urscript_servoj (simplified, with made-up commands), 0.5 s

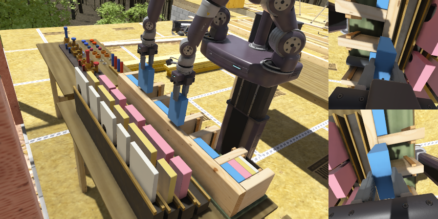R joints 31 22 43 100 -1 16 -120, 340 -357 316, 0 0 -100, -100 1 0, 36. L joints -36 32 31 97 0 19 126, 359 -25 314, 1 0 -100, 100 0 1, 36. Torso joints 963. Base. Camera 960 674 841, -50 -67 -55, -83 54 10
right: servoj([0.5382, 0.3803, 0.7423, 1.7427, -0.0113, 0.2715, -2.0917])
right: rq_move(158)
left: servoj([-0.6207, 0.5584, 0.5468, 1.6943, -0.0054, 0.3354, 2.1998])
left: rq_move(158)
set_torso([0.963])
set_base([0.000, 0.000, 0.0000])

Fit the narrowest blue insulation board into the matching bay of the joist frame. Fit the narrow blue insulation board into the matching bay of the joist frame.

right: servoj([0.5245, 0.3163, 0.8077, 1.7795, -0.0053, 0.2415, -2.0851])
right: rq_move(173)
left: servoj([-0.5537, 0.4590, 0.6007, 1.8829, 0.0158, 0.1971, 2.1117])
left: rq_move(173)
